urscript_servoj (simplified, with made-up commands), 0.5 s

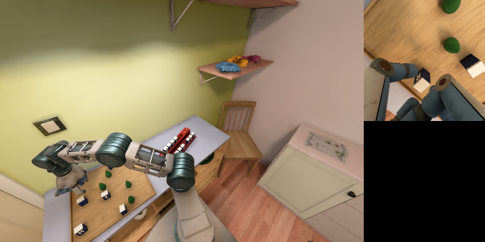R joints 21 -69 55 54 -2 70 -131, 560 332 907, 1 2 -100, -100 -1 -1, 32, tips 0 -26 158, -23 0 98, 0 24 158, -21 0 125. Torso joints 591. Base. Camera 6 109 1575, 61 -50 -62, -64 -77 0
servoj([0.3733, -1.2120, 0.9532, 0.9414, -0.0315, 1.2272, -2.2809])
rq_move(205)
set_thumb([0.000, -0.026, 0.158])
set_index([-0.023, 0.000, 0.098])
set_middle([0.000, 0.024, 0.158])
set_ring([-0.021, 0.000, 0.125])
set_torso([0.591])
set_base([0.000, 0.000, 0.0000])

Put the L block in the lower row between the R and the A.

servoj([0.5301, -1.0530, 0.9457, 0.9561, -0.2177, 1.1698, -2.3247])
set_thumb([0.000, -0.027, 0.157])
set_middle([0.000, 0.025, 0.158])
set_ring([-0.021, 0.000, 0.124])
set_base([0.000, 0.000, 0.0001])
